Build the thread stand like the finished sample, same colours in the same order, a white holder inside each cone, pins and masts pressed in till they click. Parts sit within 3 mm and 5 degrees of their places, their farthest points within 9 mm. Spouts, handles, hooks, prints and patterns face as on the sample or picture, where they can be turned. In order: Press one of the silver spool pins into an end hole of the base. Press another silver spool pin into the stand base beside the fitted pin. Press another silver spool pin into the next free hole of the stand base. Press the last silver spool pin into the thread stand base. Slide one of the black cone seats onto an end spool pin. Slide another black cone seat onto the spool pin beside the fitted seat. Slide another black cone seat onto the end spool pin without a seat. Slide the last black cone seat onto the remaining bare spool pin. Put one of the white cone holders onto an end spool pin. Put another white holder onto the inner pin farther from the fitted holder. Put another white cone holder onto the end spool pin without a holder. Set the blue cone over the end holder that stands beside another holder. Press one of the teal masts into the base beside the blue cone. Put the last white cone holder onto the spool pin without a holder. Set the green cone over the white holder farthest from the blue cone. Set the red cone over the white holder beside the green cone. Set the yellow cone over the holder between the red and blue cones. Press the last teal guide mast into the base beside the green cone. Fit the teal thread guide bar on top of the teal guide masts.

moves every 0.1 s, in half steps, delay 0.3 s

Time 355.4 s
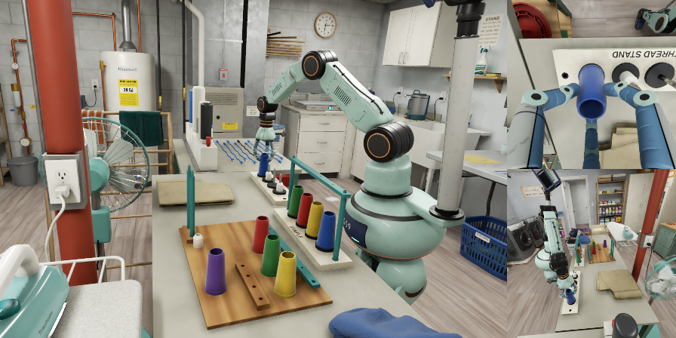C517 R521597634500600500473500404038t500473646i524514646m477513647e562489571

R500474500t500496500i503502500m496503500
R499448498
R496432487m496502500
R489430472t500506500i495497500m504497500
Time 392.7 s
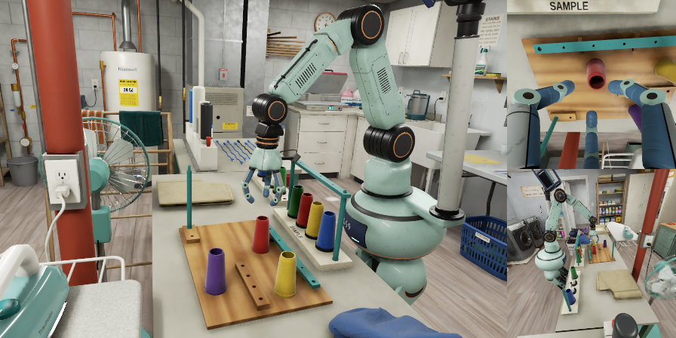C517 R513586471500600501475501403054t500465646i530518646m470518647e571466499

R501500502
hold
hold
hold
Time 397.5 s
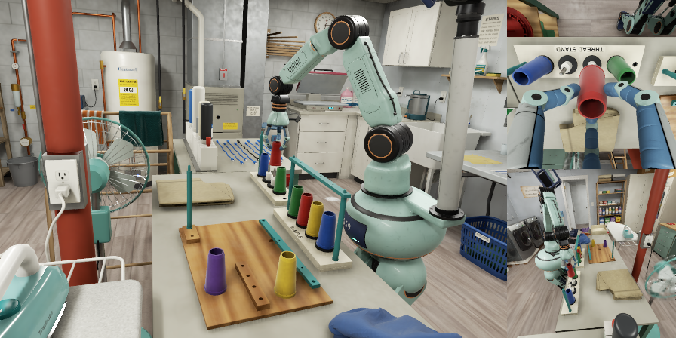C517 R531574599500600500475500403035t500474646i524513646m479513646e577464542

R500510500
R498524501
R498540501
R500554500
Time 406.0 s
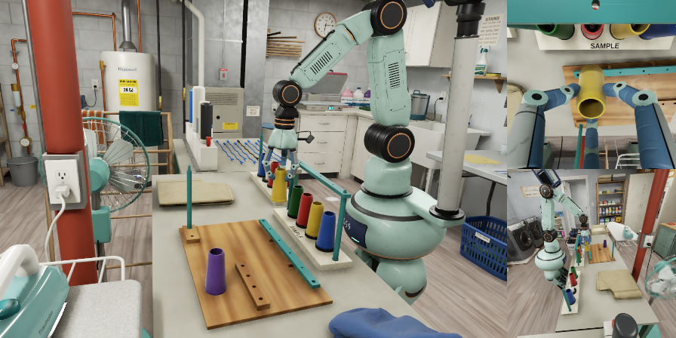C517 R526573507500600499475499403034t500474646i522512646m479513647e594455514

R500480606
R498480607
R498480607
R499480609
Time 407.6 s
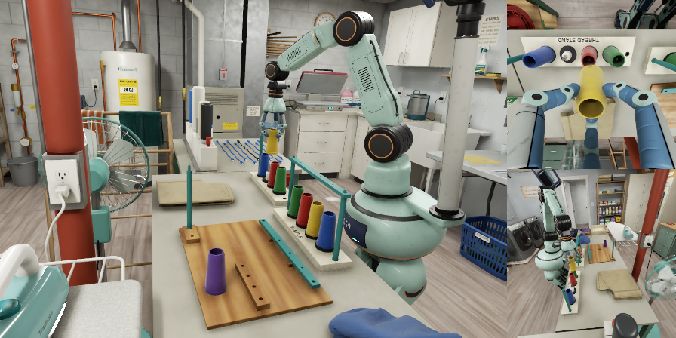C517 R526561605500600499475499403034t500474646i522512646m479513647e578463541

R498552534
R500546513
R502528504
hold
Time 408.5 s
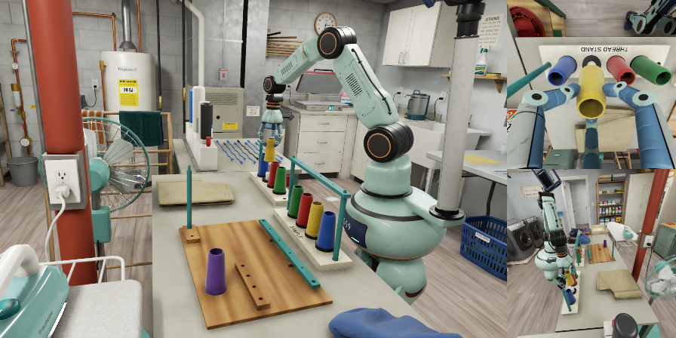C517 R526574617500600500475500403034t500474646i522513646m479512647e572471554

R500554500
R500564500
R500568500
R500560500
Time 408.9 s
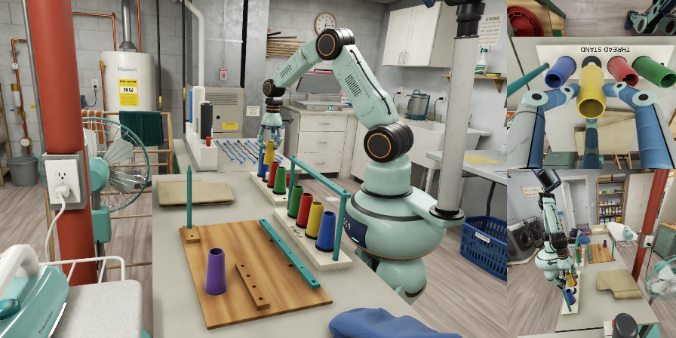C517 R526581617500600500475500403034t500474646i522513646m479512647e569474556

R500546500t500508497i490495496m512493495
R500524500500502500500t500503499i497498499m504498499
R500506500500504500500t500499500i501501500m499501500
Rt500497500i502502500m497501500
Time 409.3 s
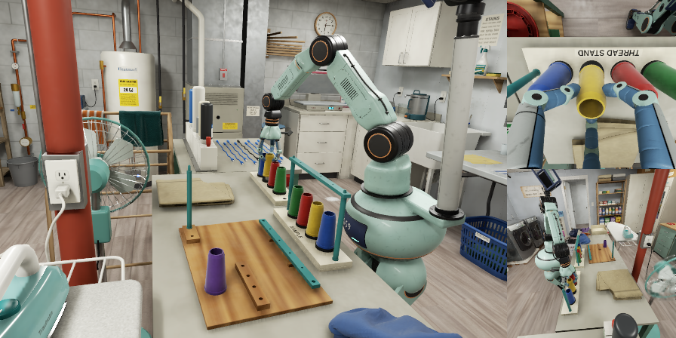C517 R525595617500600500475500403034t500474646i522513646m479512647e565479561

Rt500496500i503502500m497501500
R500500500500502500500i502501500
Rt500499500
Rm498501500
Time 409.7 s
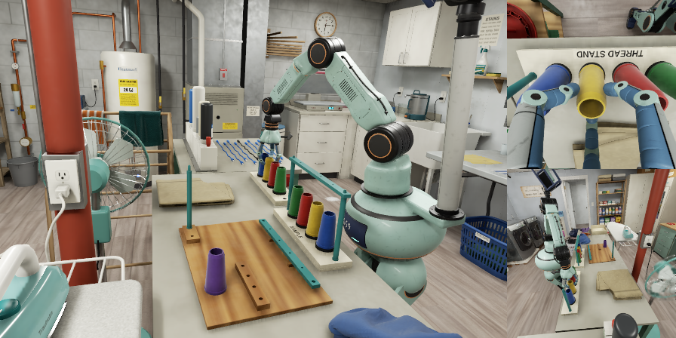C517 R525596617500600500474500404039t500472646i524514646m477514647e565479561

R500496500t500497500i503502500m496502500
R499476498
R497450495
R491428482
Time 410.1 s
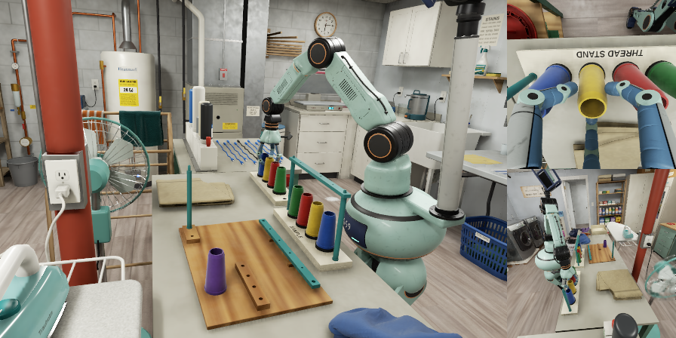C517 R525596617500600500473500404043t500470646i526515646m475515647e565479561

R482418467t500506500i495497500m505497499
R470424446t500512500i490494500m510494499
R460436430500498500500t500503499i496497499m506497498
R453452420t500503500i497498500m503498500
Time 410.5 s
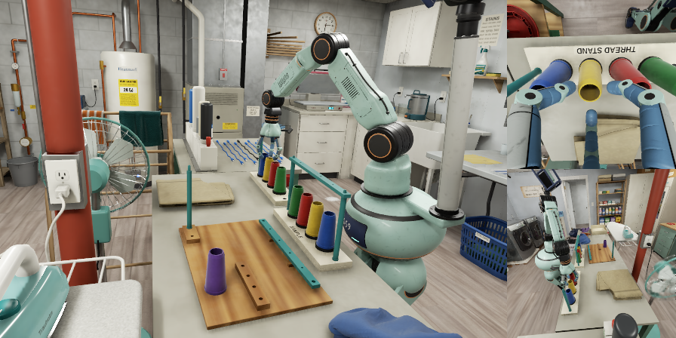C517 R523582613500600500473500404047t500468647i527516647m473516647e569473554

R450464413t500502500i498499500m501499500
R449474411t500507498i492496497m506496498
R448480410t500501500i499499500m501500500
R447482408t500504499i495497498m505497498
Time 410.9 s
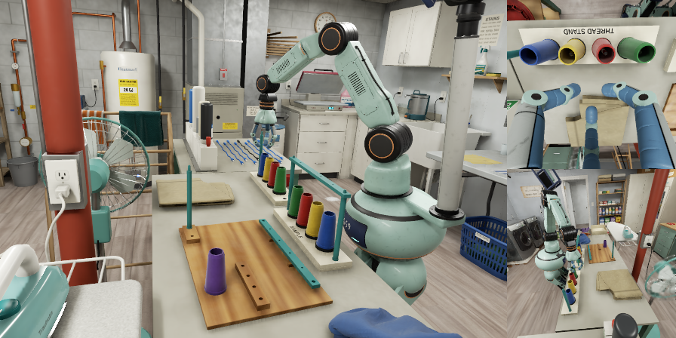C517 R514570595500600500473500404033t500475646i521512646m479512646e571467542

R447482408t500500502i501501502m499501502
R448484410t500502499i497499499m503499499
R448484410t500499500i502501501m498501501
R448482410500498500500t500499501
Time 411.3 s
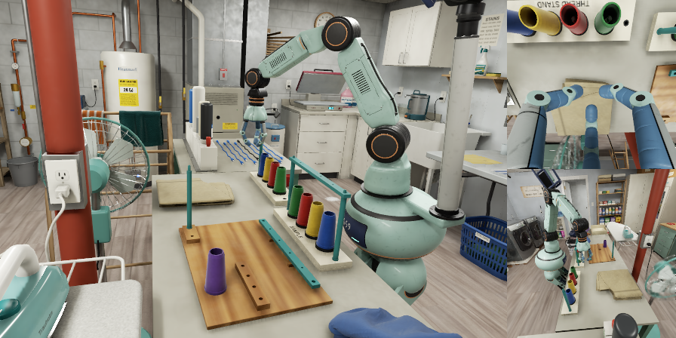C517 R502566574500600500474500404024t500480646i517510645m483510645e570466533

R446482406t500499501
R447484408m499500501
R448482410
R447482408
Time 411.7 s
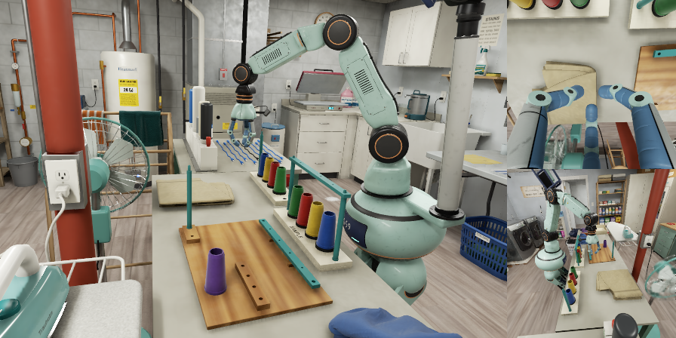C517 R492562556500600501474501403026t500479646i518510646m482511646e567466526

R447484408
R447486408
R444486407498498501500
R446488410
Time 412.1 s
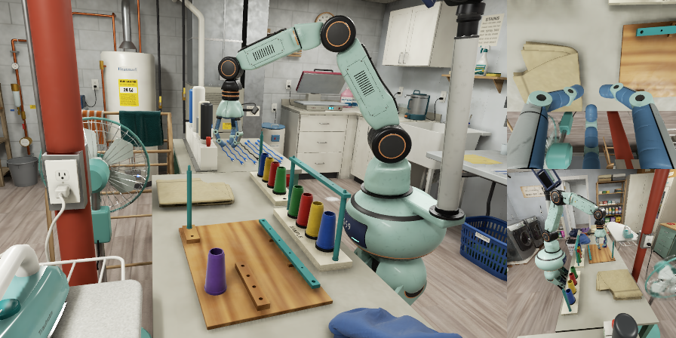C517 R481559536500600501474501403027t500479646i518511646m481511647e562469521

R448490410
R447492408
R447496408
R454504422
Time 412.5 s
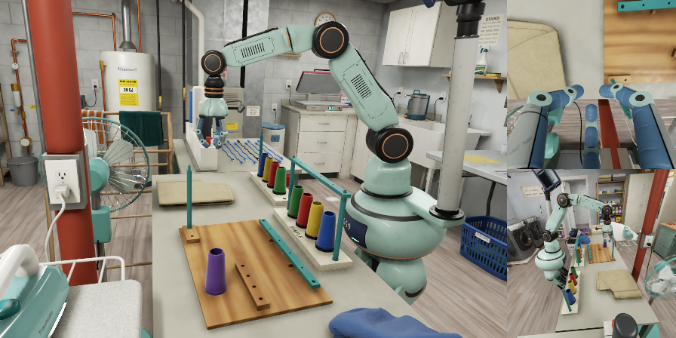C517 R469556515500600501475501403027t500479646i518511646m481511647e553476514

R464514439
R478524464
R490530485
R498522496
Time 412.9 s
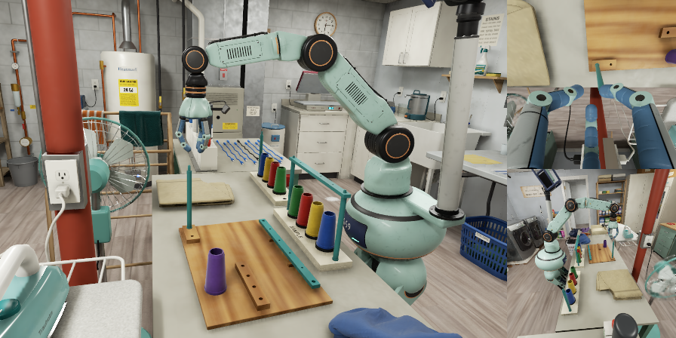C517 R458556495500600500475500403027t500479646i518511646m481511647e544486507

hold
hold
hold
R500524500
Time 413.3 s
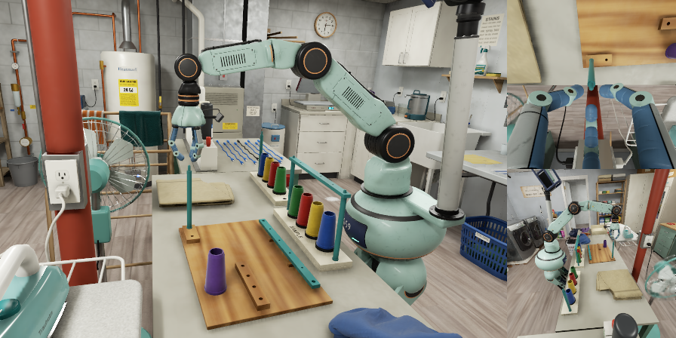C517 R457561493500600500475500403027t500479646i518511646m481511647e543488506

R500550500
R500570500
R500578500
R500582500
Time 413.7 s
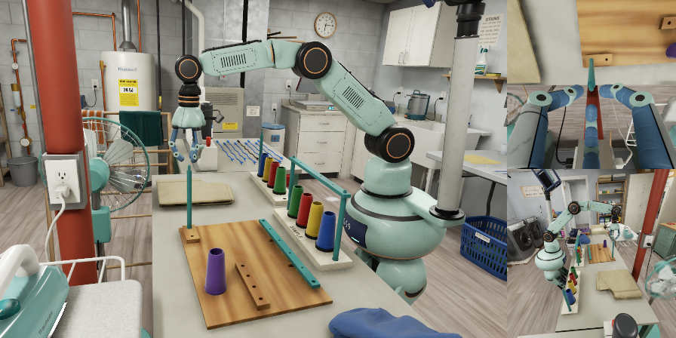C517 R457566493500600500475500403027t500479646i518511646m481511647e542489505

R500580500t500505500i497498500m505498500
R500566500
R500544500t500505500i497498500m505498500
R500522500t500505500i496498500m505497500
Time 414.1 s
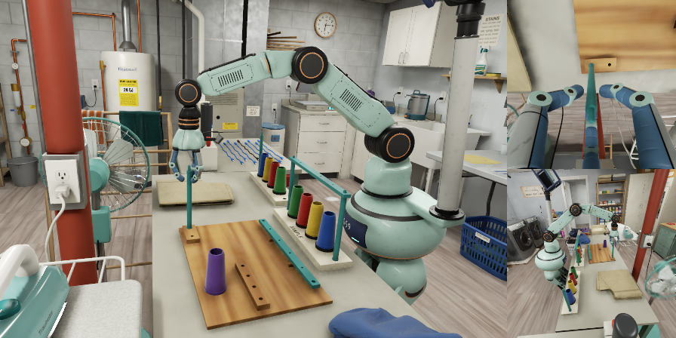C517 R457581493500600500475500403026t500479646i518511646m481510647e539493505

R500508500t500505500m504497500
Rt500505500i496498500m505497500
Rt500501500i500501500m501499499
Rt500506497i493496496m509495495
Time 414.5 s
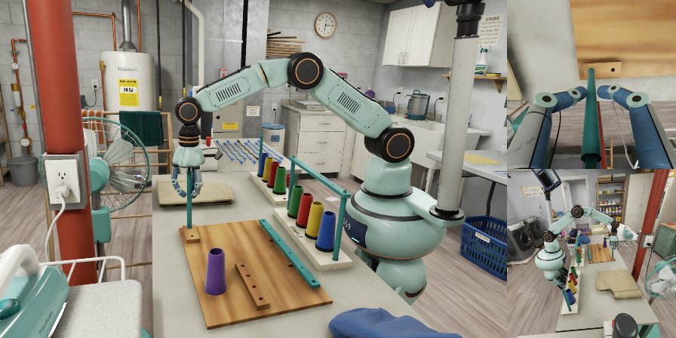C517 R457590493500600500475500403014t500486647i514508646m487508647e537495505

Rt500511493i485491491m516491490
R500496500t500515491i480488487m520488486
R500476500i481489488
R504454505m519489487
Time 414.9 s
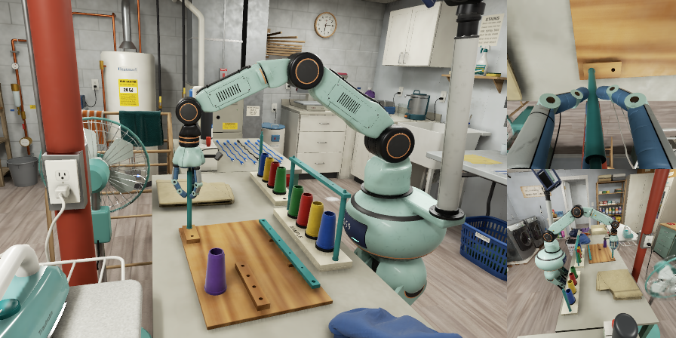C517 R457590493500600500475500403010t500489646i513507646m490507646e537495505

R519448517t500509495i487493493m513492492
R538452533
R559458549
R574466562t500510495m513493492
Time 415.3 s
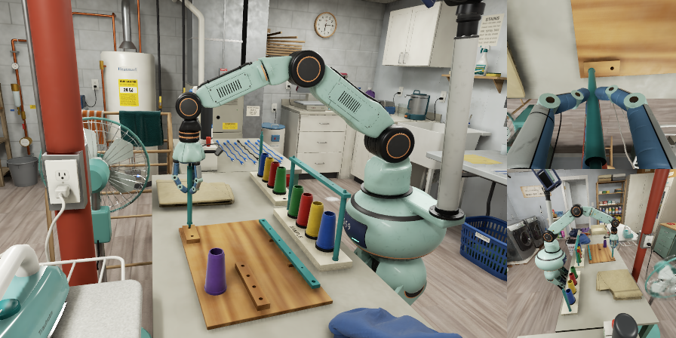C517 R457583494500600500475500403009t500489646i513507646m490506646e541491506

R582474569t500511494i486492492m514492491
R583478571t500512494i484491491m516491490
R580484570t500514492i482490489m518490488
R583488571t500515492i481490488m519489487
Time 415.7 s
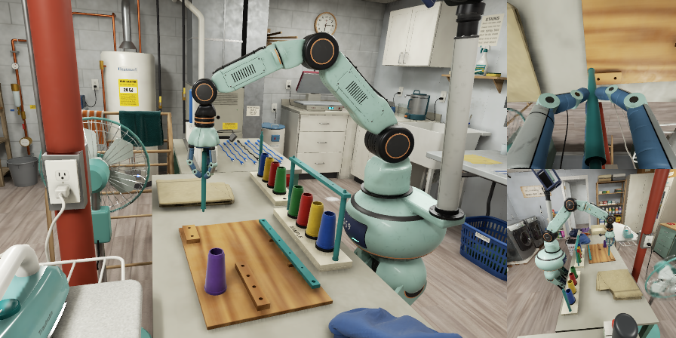C517 R473574507499600500475500403009t500488646i513507646m490506646e554476512

R582490569
R582490569
R582492569
R580494570
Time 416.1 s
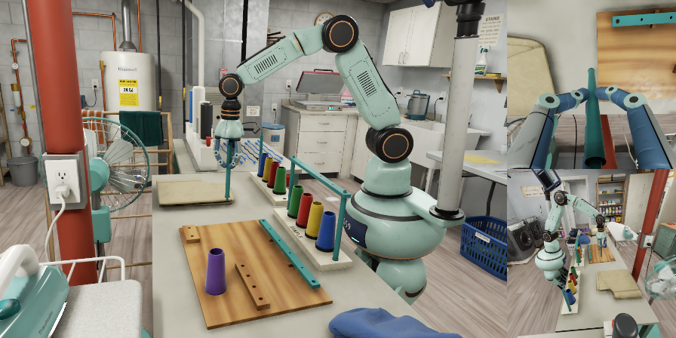C517 R489571521499600500475499403009t500489646i512507646m490506646e568465517

R580498570
R583500571
R582502569
R579506569
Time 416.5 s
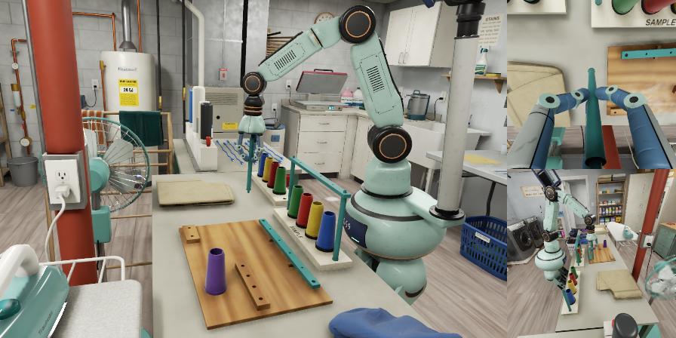C517 R507570537499600500475499403009t500489646i512507646m490506646e580459520

R582512569
R578520567
R569532560
R552544548
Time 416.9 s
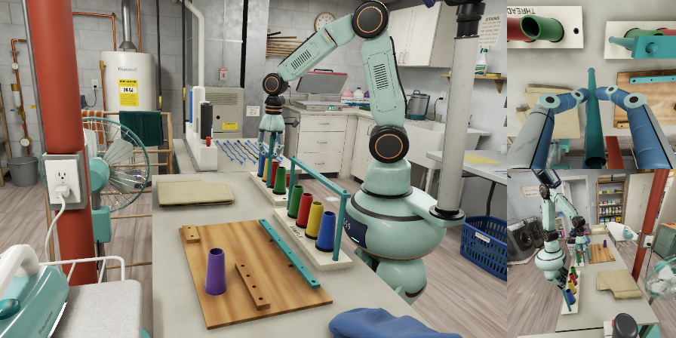C517 R527571555499600500475499403009t500489646i512507646m490506646e589456521

R532548529
R513544514
R504526503
R500508500t500509495i487492492m513493492
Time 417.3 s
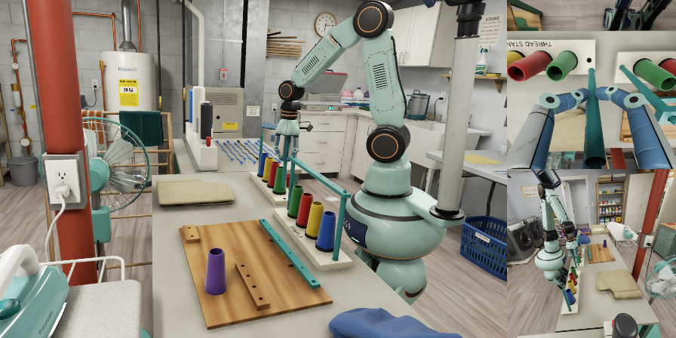C517 R539579565499600500475500403009t500489646i512507646m490506646e588457525

hold
hold
R499506498t500510495
R499512498
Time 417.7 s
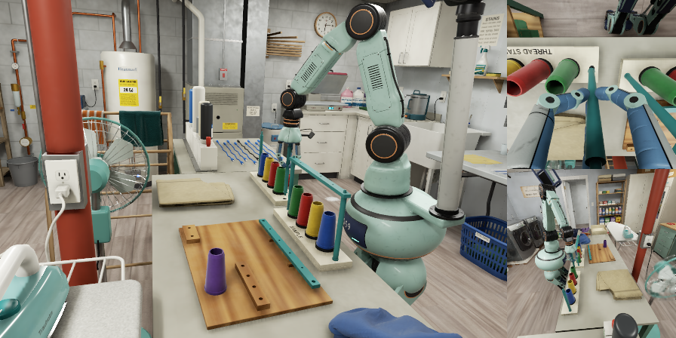C517 R540584566500600500475500403009t500488646i513507646m490506646e586458526

R499514498
R500512500
R500510500
R500510500
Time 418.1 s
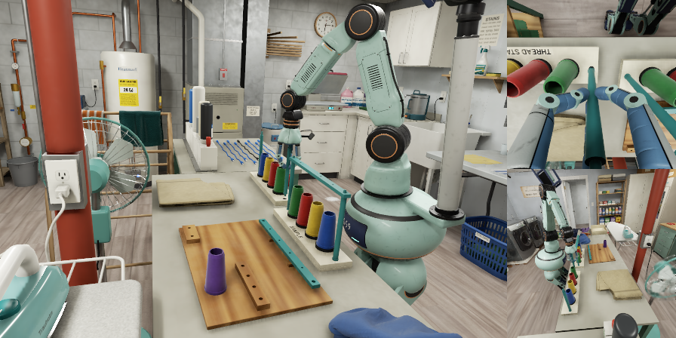C517 R540585566500600500475500403009t500488646i513507646m490506646e584458527

R500508500
hold
hold
hold
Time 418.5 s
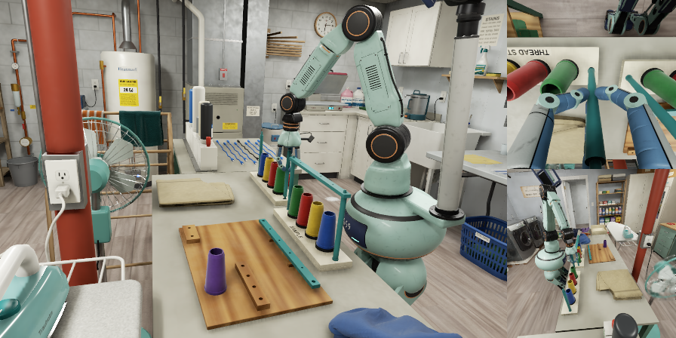C517 R540588566500600500475500403009t500488646i513507646m490506646e583459528

R499506503
R497512504
R497514504
R499514503
R500514500
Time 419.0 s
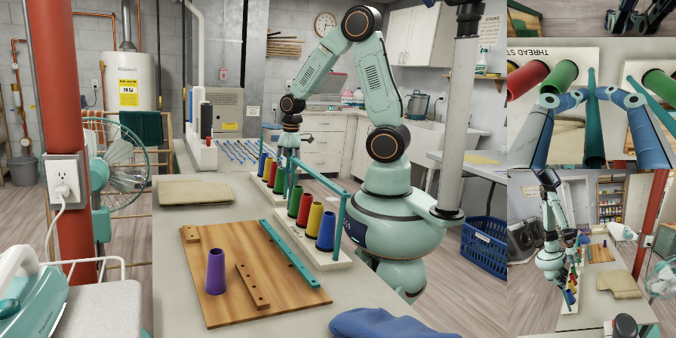C517 R539589566500600500475500403009t500488646i513507646m490506646e582459529

R500518500t500511494i485492491m515492491
R500518500t500513493i483491490m517490489
Rt500514493i481490490m519489488
hold
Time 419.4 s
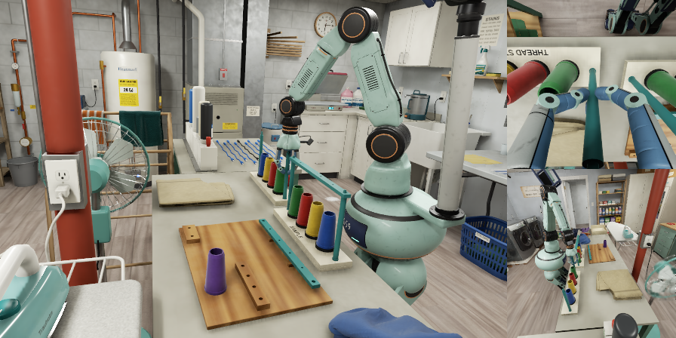C517 R539590566500600500475500403009t500489645i513507645m490506645e581460530

Ri481490489
R500514500
R500506500
R502498499t500510495i486492493m514491492
R500498500498502501500t500504498i495497498m505497497
R500500500498504501500t500499500i501500500m500501500
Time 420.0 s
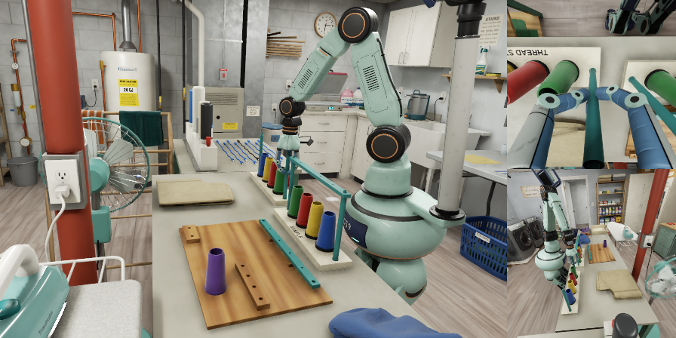C517 R539590566500600501475501403009t500489645i513507645m490506646e581460530

R500500500500504500500t500498500i502501500m499501500
hold
Rm500500499
Rm500500499
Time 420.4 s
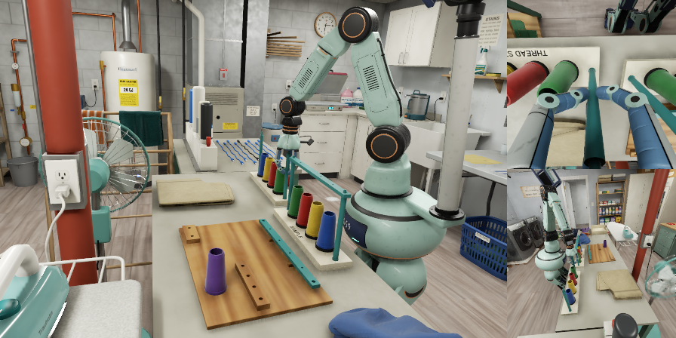C517 R539590566500600500473500404013t500487646i515508646m489508646e581460529

R500496500t500497499i502502499m497502499
R500474500
R500448500t500496500i501501500m497502500
R502422499t500497501i500500501m497501501
R500406500t500497501i500500501m497501501
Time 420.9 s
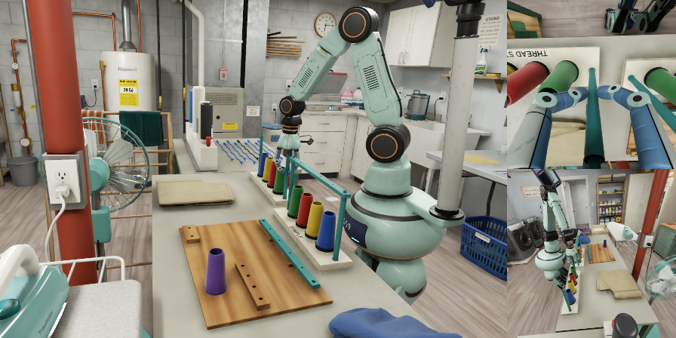C517 R539586566500600500473500404019t500484645i517510645m486509645e583459528

R496406497499502498500i501500501
R493414495499508498500
R486432489500514500500
R481450483500520500500t500493501i506504501m494503501
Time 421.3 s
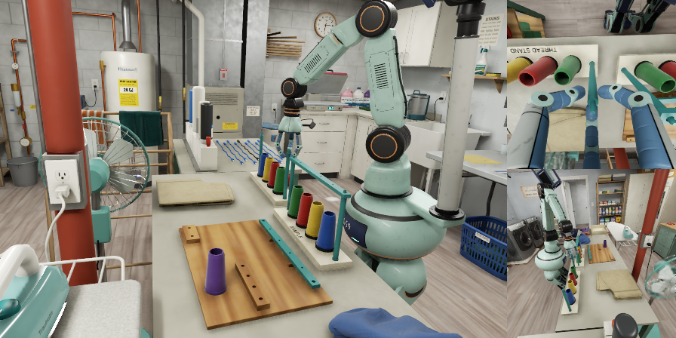C517 R539568566500600500472500404023t500481646i517510646m483510646e594455520

R475470474499528498500t500490500i509505500m491505500
R468486471499534498500m492504500
R467502467500536500500t500496500
R468512465500538500500
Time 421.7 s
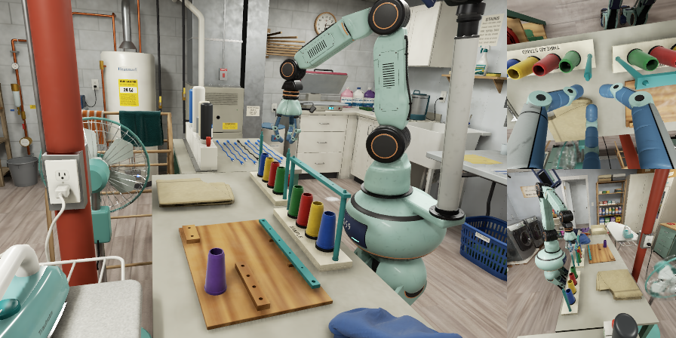C517 R535557562500600500457500410034t500474647i522512647m479513647e599454517

R469518464498538501500
R470520465498536501500
R472520465500536500500
R474518464500536500500
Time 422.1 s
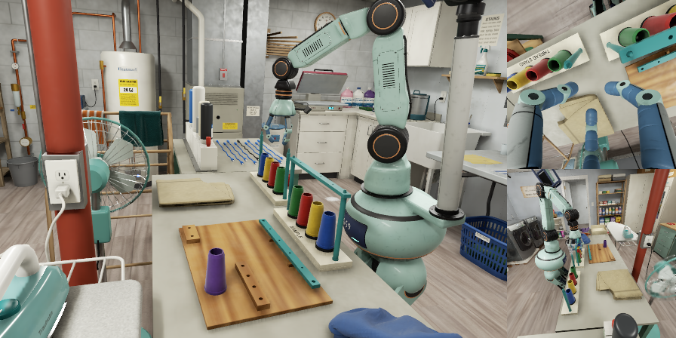C517 R528558554500600500434500425044t500470647i526515646m474515646e596455518

R473518462499538503500
R475520461499538503500
R477520460500536500500
R477520460500536500500
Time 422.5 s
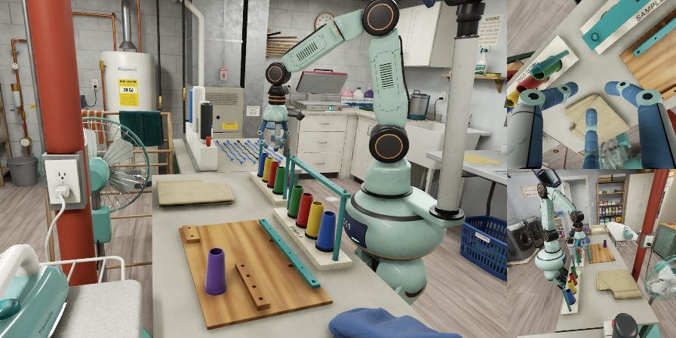C517 R522563546500600500416500446044t500470647i526515646m474515646e592456518

R480520458500536500500
R482520458498536501500
R483518459498536501500
R486518458500538500500
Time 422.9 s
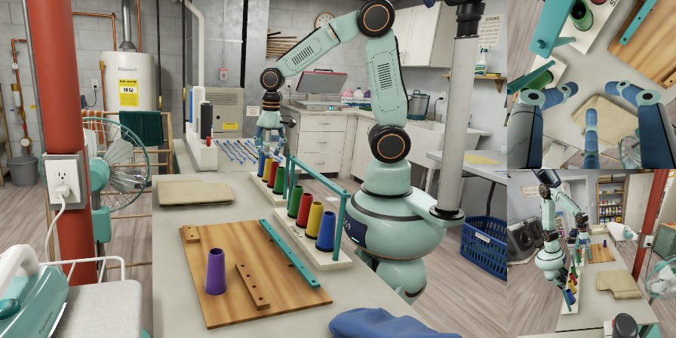C517 R517567537501600501404501472044t500470647i526515646m474515646e588457518

R487520455500538500500
R487520455500538500500
R490518456498536501500
R494520454499536503500
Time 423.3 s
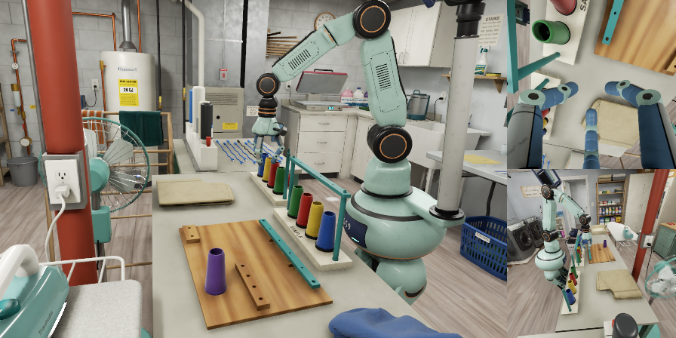C517 R514572527501600500400501501044t500470647i526515646m474515646e584458517

R495520453501536502500
R495520453500538500500
R498520454498538501500
R501520455498536501500
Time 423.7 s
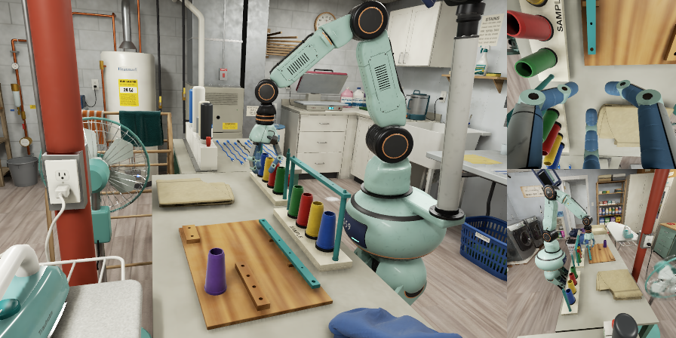C517 R512576515500600501405500532044t500470647i526515646m474515646e581459515

R503518454500536500500
R504518454500536500500
R507520455500538500500
R510520455498538501500
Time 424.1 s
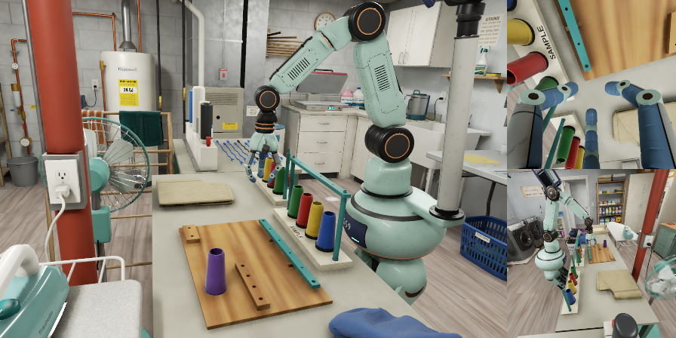C517 R512581505500600501418500557044t500470647i526515646m474515646e578460512

R510520455498536501500
R512518455500536500500
R514518456500538500500
R514518460500534500500
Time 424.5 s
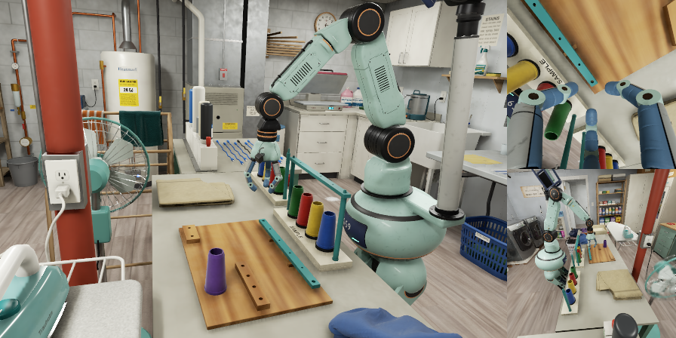C517 R514585496500600500434500575044t500470647i526515646m474515646e576462509

R508512476498520501500
hold
hold
hold
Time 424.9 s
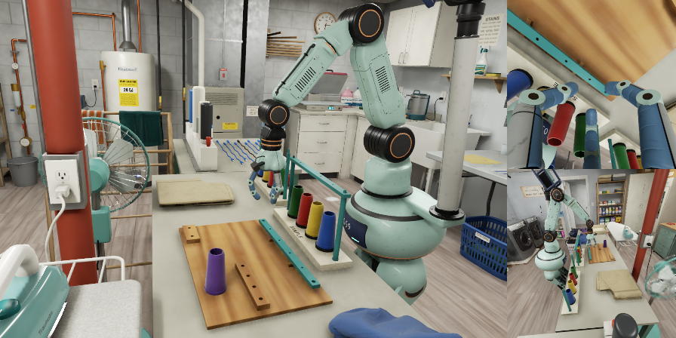C517 R517588488500600500454500589044t500470647i526515646m474515646e575463506

R507508481500516500500
R516518464500532500500
R520522457500536500500
R520522457500536500500
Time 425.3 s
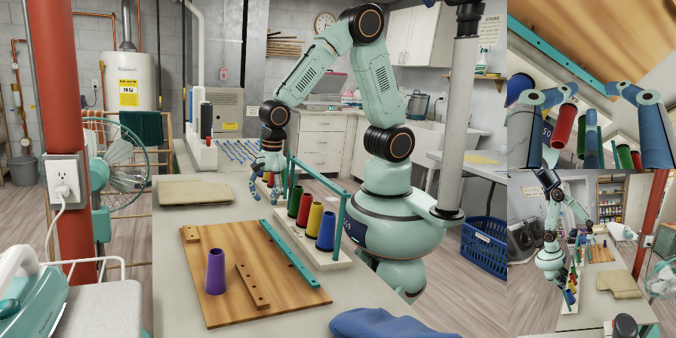C517 R518589487500600500458500591044t500470647i526515646m474515646e575463506

R522524458499538498500
R523526460500536500500
R521528461500536500500
R523532460500536500500
